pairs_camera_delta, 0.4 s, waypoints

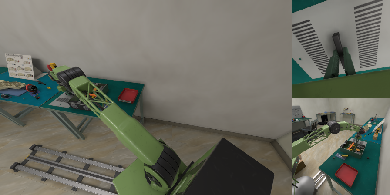R -808 -27 1045, -1 74 68, -18 66 -73, 14. Camera 693, 0 -74 -67

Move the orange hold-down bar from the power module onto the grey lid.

position x=+1 y=+0 z=+0 rotation rx=+0.1 ry=+0.0 rz=+0.1 grip=+18
